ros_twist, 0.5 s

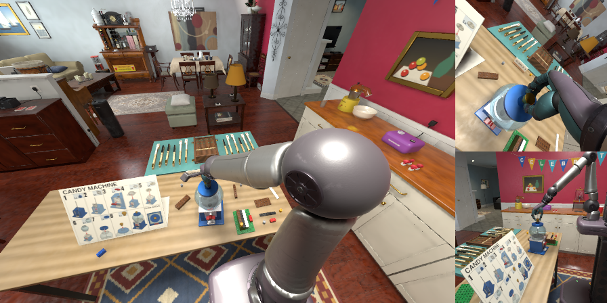R 464 144 285, -1 1 -100, 98 18 -1, 21, tips 14 29 124, 24 64 125, 6 65 125, -10 41 57, -21 41 52. Base. Camera 24 137 854, 73 -15 -66, -20 -98 0

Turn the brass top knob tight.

twist: {linear: {x: 0.002, y: 0.001, z: -0.001}, angular: {x: -0.01, y: -0.02, z: -1.41}}
gripper: {position: 0.006}
thumb: {thumb_x: 0.004, thumb_y: 0.001, thumb_z: 0.001}
index: {index_x: 0.000, index_y: 0.000, index_z: 0.000}
middle: {middle_x: 0.000, middle_y: 0.000, middle_z: 0.000}
ring: {ring_x: 0.001, ring_y: 0.003, ring_z: -0.001}
little: {little_x: 0.000, little_y: 0.000, little_z: 0.000}
cmd_vel: {linear: {x: 0.000, y: 0.000}, angular: {z: 0.000}}
